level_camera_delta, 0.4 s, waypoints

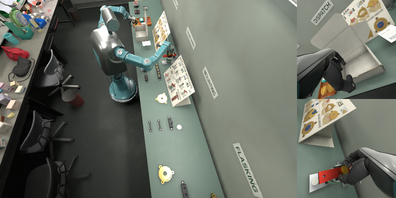R 201 1032 1068, -1 100 -1, 66 1 75, 32, tips 15 23 124, 23 71 125, 7 71 125. L -222 994 1529, 1 100 0, -93 1 -37, 24, tips 16 -20 106, 16 -74 107, 6 -43 74. Base. Camera 1168, -3 90 44, 100 3 0

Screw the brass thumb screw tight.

R502501500500413500498t500502500i500498500m500498500 L500501500500500500501t500500500i500500500m500500500 B500500500
